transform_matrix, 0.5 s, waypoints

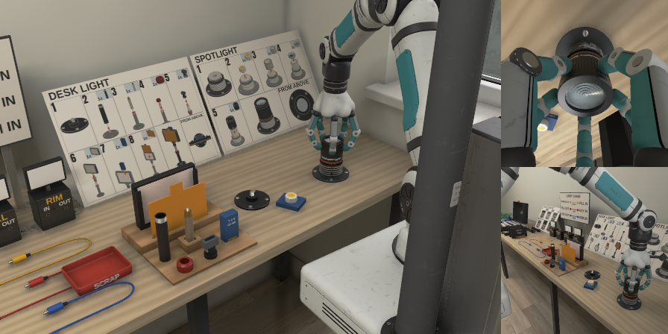R 586 -220 92, 0 0 -100, -100 5 0, 57, tips 0 -35 147, 35 -11 147, 21 30 147, -22 30 147, -34 -11 147. Base. Camera -423 683 753, 74 -47 -48, -55 -84 -2
matrix: -0.048 -0.999 -0.003 0.586 -0.999 0.048 0.003 -0.220 -0.003 0.004 -1.000 0.092; gripper: 0.057; thumb: 0.000 -0.035 0.147; index: 0.035 -0.011 0.147; middle: 0.021 0.030 0.147; ring: -0.022 0.030 0.147; little: -0.034 -0.011 0.147
base: 0.000 0.000 0.000

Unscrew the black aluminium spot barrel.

matrix: 0.790 -0.613 -0.004 0.585 -0.613 -0.790 0.005 -0.220 -0.006 -0.001 -1.000 0.092; gripper: 0.038; thumb: 0.000 -0.014 0.137; index: 0.006 -0.002 0.132; middle: 0.004 0.005 0.132; ring: -0.003 0.005 0.132; little: -0.005 -0.002 0.132
